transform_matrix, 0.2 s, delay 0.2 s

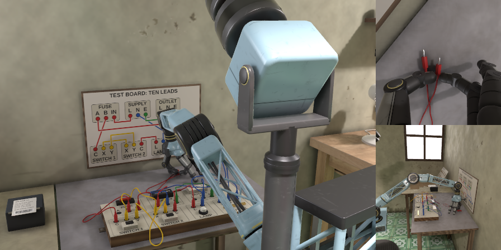R 899 -161 833, -3 -18 -98, -87 -48 12, 4, tips 0 -16 158, 30 98 175, 0 12 160, -30 100 174. Camera -469 645 1519, 82 -51 -27, -53 -85 0
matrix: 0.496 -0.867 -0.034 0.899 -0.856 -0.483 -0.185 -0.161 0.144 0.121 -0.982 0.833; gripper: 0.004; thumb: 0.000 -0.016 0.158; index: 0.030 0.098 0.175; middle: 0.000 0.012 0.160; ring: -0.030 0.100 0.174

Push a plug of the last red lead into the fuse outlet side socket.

matrix: 0.497 -0.867 -0.033 0.900 -0.856 -0.483 -0.185 -0.160 0.145 0.120 -0.982 0.855; gripper: 0.000; thumb: 0.000 -0.011 0.156; index: 0.030 0.095 0.176; middle: 0.000 0.004 0.156; ring: -0.030 0.097 0.176
